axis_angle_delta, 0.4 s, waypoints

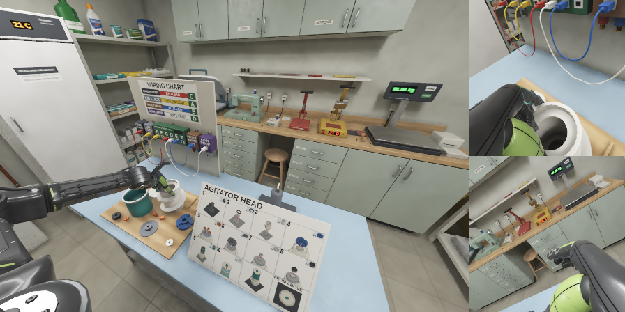R 441 -365 470, 40 83 -38, 90 -44 -4, 96, tips 15 -12 123, 21 106 124, 4 106 125, -13 107 122, -28 104 102. L 473 541 141, 36 -20 -91, -49 -87 0, 62, tips 15 6 124, 15 -99 125, 6 -43 74, -10 -40 66, -21 -39 59. Base. Camera 103 37 650, 77 35 -53, 41 -91 0

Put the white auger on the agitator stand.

right position: 0.0 0.0 0.0
left position: 0.0 0.0 0.0; rotation: -0.41 -0.58 -0.70 0.3; gripper: 4.3; thumb: 0.2 -4.8 -0.4; index: 0.2 4.4 -0.2; middle: 0.0 0.0 -0.4; ring: 0.0 0.0 -0.4; little: 0.1 0.0 -0.3
base: 0.0 0.0 0.0
